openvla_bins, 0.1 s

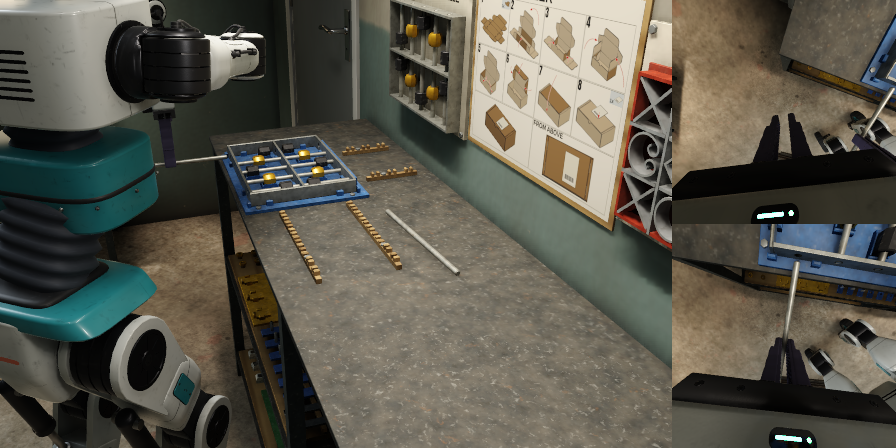R -387 -148 1532, 2 90 44, 29 41 -86, 9. L -441 -276 1683, 2 90 43, 70 30 -65, 17. Base. Camera 552, -2 -90 -43

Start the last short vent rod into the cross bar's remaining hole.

130 127 129 127 128 127 14 128 128 128 128 128 128 33 128 128 128
